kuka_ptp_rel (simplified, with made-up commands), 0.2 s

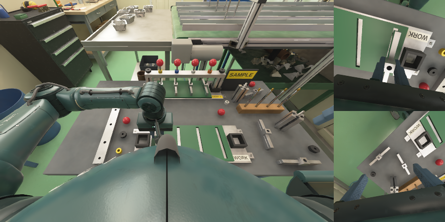R joints 107 108 -81 125 -79 114 -132, 242 -461 230, 0 0 -100, 48 88 1, 110. L joints 71 23 -83 124 75 -99 99, 305 37 73, 1 0 -100, 0 100 0, 22. Torso joints 356. Base. Head 0 52. Camera 105 0 477, 62 0 -78, 0 -100 0

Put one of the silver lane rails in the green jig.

R: PTP_REL {A1 -0.01, A2 0.07, A3 -0.01, A4 0.03, A5 -0.02, A6 -0.03, A7 -0.05}
L: PTP_REL {A1 -1.41, A2 -0.40, A3 -1.60, A4 -0.08, A5 -2.25, A6 0.95, A7 0.48}
L: GRIP(0.4)
